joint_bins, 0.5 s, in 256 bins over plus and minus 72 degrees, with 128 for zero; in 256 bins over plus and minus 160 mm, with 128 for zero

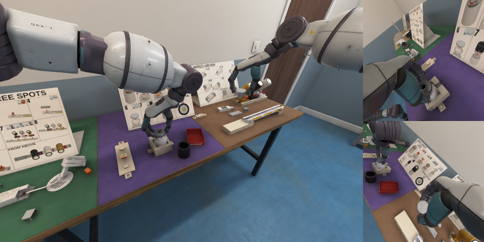R joints 155 64 -112 87 -63 62 154, 801 -403 1035, 0 -1 -100, 72 70 -1, 41, tips 22 27 153, 33 89 154, 9 89 154. L joints 148 10 -116 90 105 -106 167, 728 -3 904, 1 0 -100, 11 -99 0, 38, tips 21 -28 153, 34 -86 155, 8 -87 154. Torso joints 291. Base. Camera 263 -16 1259, 82 -15 -56, -18 -98 0

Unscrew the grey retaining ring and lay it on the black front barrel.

128 128 128 128 128 128 128 57 128 128 128 128 128 128 128 128 128 128 127 128 126 130 127 131 50 128 133 129 128 126 128 128 126 129 128 128 128 128
